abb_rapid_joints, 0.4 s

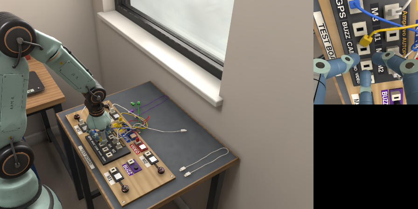R joints 10 3 137 11 28 40, 305 -45 78, 7 4 -100, 50 -87 0, 22, tips 0 -18 147, 17 9 147, -17 9 146. Torso joints 228. Base. Camera -279 -744 934, 64 46 -61, 58 -81 0
MoveAbsJ [10.5,3.1,136.8,10.8,27.5,40.4], vmax, fine, tool0;
g_MoveTo 21.6;
Set_thumb [0.0,-18.4,146.7];
Set_index [16.7,9.3,146.8];
Set_middle [-16.6,9.1,146.5];
Set_torso [227.5];
Set_base [0.0,0.0,0.0];

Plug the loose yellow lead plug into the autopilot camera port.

MoveAbsJ [7.4,4.3,134.7,6.0,29.8,62.7], vmax, fine, tool0;
g_MoveTo 21.4;
Set_thumb [0.0,-17.8,147.0];
Set_index [15.9,9.1,146.9];
Set_middle [-17.1,8.8,146.5];
Set_base [-0.1,0.0,0.0];
